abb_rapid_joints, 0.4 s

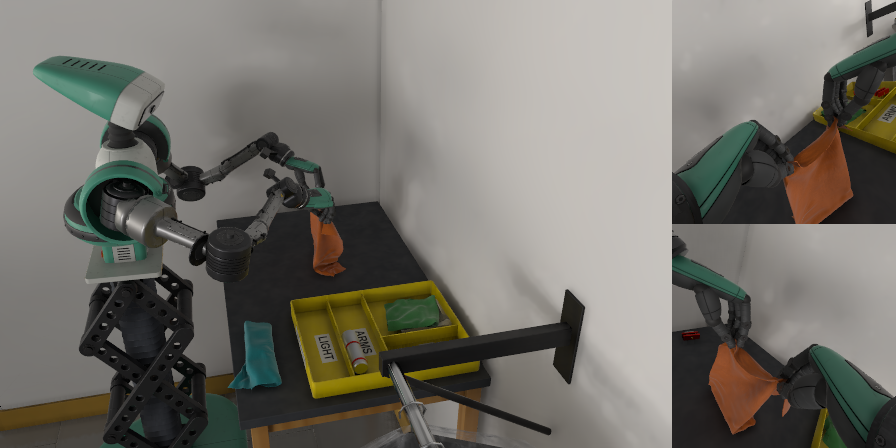R joints 77 44 -82 112 43 -46 64, 517 7 228, 15 36 -92, 90 33 28, 0, tips 16 50 122, 22 59 126, 5 44 124, -13 47 122, -28 49 109. L joints 26 33 -15 115 48 -69 15, 524 132 232, 17 -34 -93, -90 32 -28, 0, tips 15 -41 125, 21 -54 126, 3 -49 126, -13 -47 121, -28 -49 109. Torso joints 346. Base. Camera 246 -1619 1069, 17 87 -47, 98 -20 -3
T_ROB_R: MoveAbsJ [76.6,43.7,-81.9,111.8,42.8,-46.4,64.5], vmax, fine, tool0;
T_ROB_R: g_MoveTo 0.0;
T_ROB_R: Set_thumb [15.7,50.1,122.2];
T_ROB_R: Set_index [21.9,59.3,126.5];
T_ROB_R: Set_middle [4.7,43.8,124.1];
T_ROB_R: Set_ring [-12.6,47.3,122.0];
T_ROB_R: Set_little [-28.0,49.0,109.3];
T_ROB_L: MoveAbsJ [26.2,32.9,-15.3,114.8,47.7,-69.0,15.1], vmax, fine, tool0;
T_ROB_L: g_MoveTo 0.0;
T_ROB_L: Set_thumb [15.4,-41.3,124.8];
T_ROB_L: Set_index [21.4,-54.4,125.7];
T_ROB_L: Set_middle [3.4,-49.4,126.4];
T_ROB_L: Set_ring [-12.8,-46.6,121.2];
T_ROB_L: Set_little [-27.8,-49.3,108.8];
Set_torso [345.8];
Set_base [0.0,0.0,0.0];

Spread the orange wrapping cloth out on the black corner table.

T_ROB_R: MoveAbsJ [73.3,45.9,-82.4,118.2,39.8,-49.7,68.3], vmax, fine, tool0;
T_ROB_R: Set_thumb [15.7,55.0,120.3];
T_ROB_R: Set_index [21.0,49.0,123.6];
T_ROB_R: Set_middle [4.8,43.1,123.7];
T_ROB_R: Set_ring [-12.6,47.8,122.0];
T_ROB_R: Set_little [-27.9,49.3,109.3];
T_ROB_L: MoveAbsJ [19.2,35.5,-14.3,121.2,46.7,-70.2,17.9], vmax, fine, tool0;
T_ROB_L: g_MoveTo 0.2;
T_ROB_L: Set_thumb [17.5,-63.7,115.5];
T_ROB_L: Set_index [20.2,-42.6,120.8];
T_ROB_L: Set_middle [4.5,-41.6,122.6];
T_ROB_L: Set_ring [-12.8,-46.5,121.2];
T_ROB_L: Set_little [-27.7,-49.3,108.9];
Set_base [0.0,0.1,0.0];
